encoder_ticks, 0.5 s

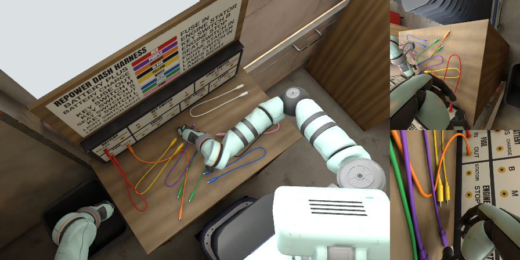R joints 74 32 -80 108 45 -107 85, 523 -34 21, 43 -44 -79, 81 58 11, 23, tips 13 14 91, 14 62 92, 5 37 63. L joints 82 103 -72 120 123 -66 -68, 465 358 166, 57 30 -76, 22 84 50, 10, tips 15 -23 90, 15 -56 91, 5 -36 62. Torso joints 208. Base. Camera 242 160 1075, 25 -18 -95, -60 -80 0
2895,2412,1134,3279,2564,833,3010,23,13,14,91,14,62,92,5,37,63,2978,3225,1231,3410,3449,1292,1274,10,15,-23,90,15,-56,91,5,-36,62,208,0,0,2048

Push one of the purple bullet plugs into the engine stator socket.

2908,2411,1144,3261,2617,834,2975,18,14,18,91,15,56,91,4,37,63,2978,3225,1231,3410,3449,1292,1274,10,15,-23,90,15,-56,92,5,-36,62,208,0,0,2048
